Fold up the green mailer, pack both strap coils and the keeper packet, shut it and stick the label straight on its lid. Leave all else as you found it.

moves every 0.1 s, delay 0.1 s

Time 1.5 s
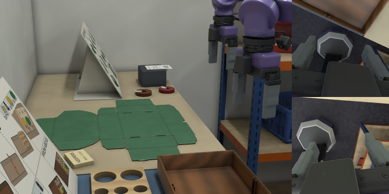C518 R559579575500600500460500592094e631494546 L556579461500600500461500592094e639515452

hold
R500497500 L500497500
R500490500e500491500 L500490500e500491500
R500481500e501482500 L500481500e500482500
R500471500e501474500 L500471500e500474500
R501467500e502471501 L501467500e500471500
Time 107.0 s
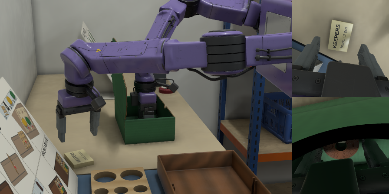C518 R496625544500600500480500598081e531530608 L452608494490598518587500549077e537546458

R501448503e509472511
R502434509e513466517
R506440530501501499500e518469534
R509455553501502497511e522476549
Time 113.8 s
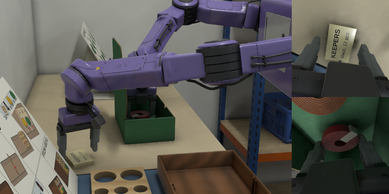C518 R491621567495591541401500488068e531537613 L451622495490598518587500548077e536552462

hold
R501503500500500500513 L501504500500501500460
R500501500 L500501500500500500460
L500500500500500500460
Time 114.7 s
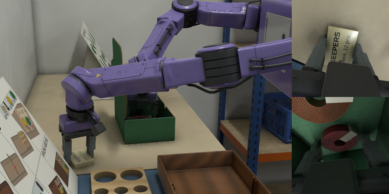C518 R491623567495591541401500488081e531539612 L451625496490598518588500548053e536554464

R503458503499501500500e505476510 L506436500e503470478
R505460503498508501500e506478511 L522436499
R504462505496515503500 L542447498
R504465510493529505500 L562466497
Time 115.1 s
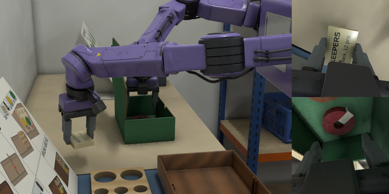C518 R492611568495592540401499490081e532532615 L453609496490598518587500548053e537546457

R503468517489542508500 L578481496e537480430
R502474527487552509500e518479536 L588493496e541486434
R500480534485558510500e522484545 L592498497e545491441
R500487539485560510500e526490549 L594500498500500498500e546493448
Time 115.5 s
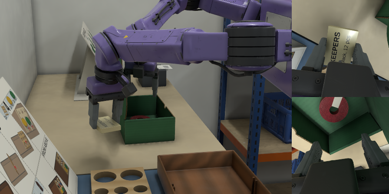C518 R493601572502595531404493527081e536524622 L473600495488598518587501549053e547538436

R499490540484560511500e530493551 L593500500e545496456
R499492541484560511500e534496552 L579500515500499498500e529496474
R499492541484560510500e537499551 L559500537e504494498
R494489537485557502500e528501537 L530500560e475492525
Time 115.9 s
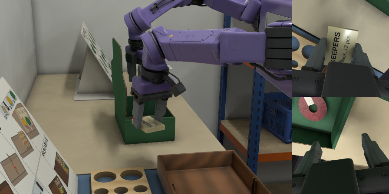C518 R492597584504599512441493580081e544521638 L500600495489598518587501549053e561536421

R486486532485553489500e513502517 L504501576e456491547
R478482526484549479500e497504499 L485501583e449493562
R474480522483546472460e487506488 L476501585e451496571
R472478518482545471460e482510482 L473501586e456499575
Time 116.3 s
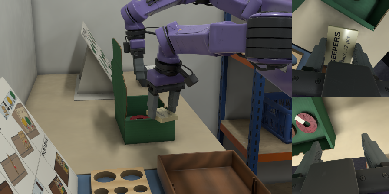C518 R490593595511599492497508600081e551521646 L506600515490598517587500549053e551534432

R471478516482544471460e479514479 L474500587e464502580
R469481512481544471460e475521475 L476507584e471508579
R466486507481544471500e472528471 L477516577e480514577
R463491500481544471500e471537467 L483519558501499501500e488515559
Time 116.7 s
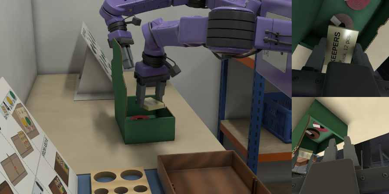C518 R481586600530588463548519586001e545525640 L498600541491598517587499549053e538534456

R461495494481545471500 L489514534
R462497489482544471500
R464499485482543472500
R472499479486534478500
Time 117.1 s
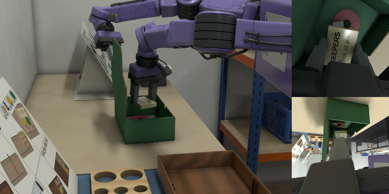C518 R469584600529568432586511549000e536537629 L493605555490598518587500550053e535537470

R483500473491521486500
R492500475
hold
hold
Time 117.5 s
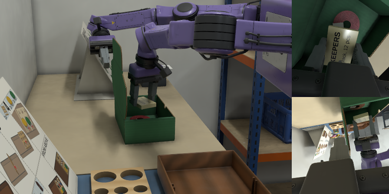C518 R462584593520554418598498522000e534544624 L493605555490598518587500550053e535538471

L500500500
hold
hold
hold
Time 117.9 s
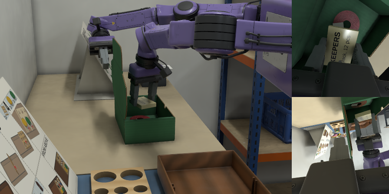C518 R462584591519553418598497521000e534544625 L493605555490598518587500550053e535538471

hold
hold
L501500499
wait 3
L500518499500501500500
